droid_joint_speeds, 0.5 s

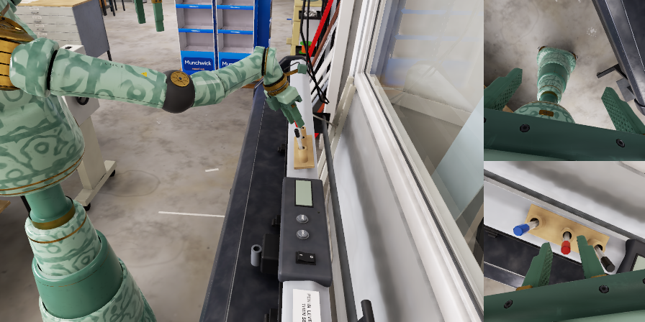R joints 67 24 -51 45 59 -86 48, 673 -367 244, 41 -26 -87, -19 -96 20, 35. L joints 119 7 -96 81 -99 113 -144, 412 -13 497, 0 0 -100, 0 -100 0, 110. Torso joints 566. Camera 2 -979 721, 50 65 -57, 79 -61 0

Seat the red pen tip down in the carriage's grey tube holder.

[0.01, -0.01, 0.00, -0.03, 0.00, 0.01, -0.02, 0.97, 0.00, 0.00, 0.00, 0.00, 0.00, 0.00, 0.00, 0.00, 0.000]
